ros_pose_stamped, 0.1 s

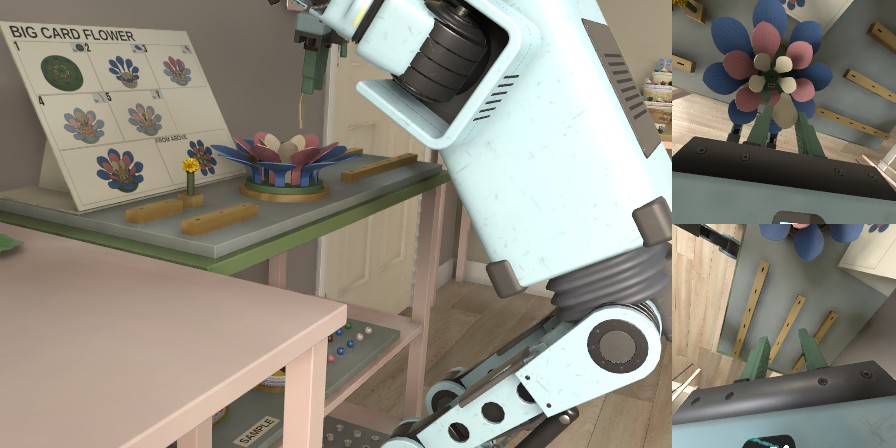R 458 -192 1061, 0 0 -100, 79 61 0, 40. L 372 28 1007, 17 -10 -98, 16 -98 13, 33. Base. Camera -244 1119 1085, 44 -86 -25, -88 -47 5
right_pose: {position: {x: 0.4576, y: -0.1918, z: 1.0609}, orientation: {x: 0.439, y: 0.898, z: 0.000, w: 0.000}}
right_gripper: {position: 0.0405}
left_pose: {position: {x: 0.3722, y: 0.0279, z: 1.0072}, orientation: {x: 0.991, y: 0.087, z: 0.079, w: 0.057}}
left_gripper: {position: 0.0326}
base: {forward: 0.0000, left: 0.0000, turn_left: 0.000}

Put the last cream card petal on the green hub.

right_pose: {position: {x: 0.4575, y: -0.1914, z: 1.0609}, orientation: {x: 0.439, y: 0.898, z: 0.000, w: 0.000}}
left_pose: {position: {x: 0.3707, y: 0.0350, z: 0.9983}, orientation: {x: 0.988, y: 0.136, z: 0.066, w: 0.007}}
left_gripper: {position: 0.0298}
